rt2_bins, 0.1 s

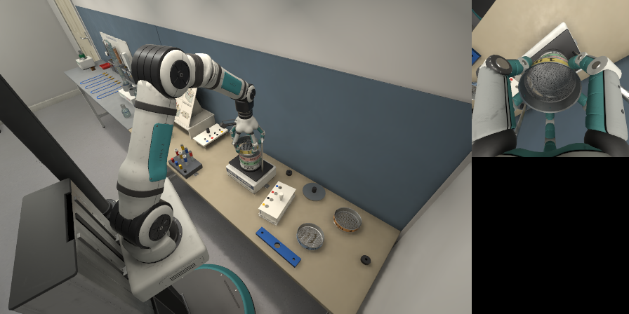R 541 261 1035, 0 0 -100, 98 22 0, 98, tips 0 -59 147, 56 -18 146, 34 45 146, -33 45 146, -54 -19 146. Base. Camera 139 -397 1696, 33 64 -69, 85 -53 -9

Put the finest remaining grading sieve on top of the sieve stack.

0 131 128 125 128 128 128 121 128 128 128 128 128 128 128 128 128 128 128 128 128 128 128 128 128 128
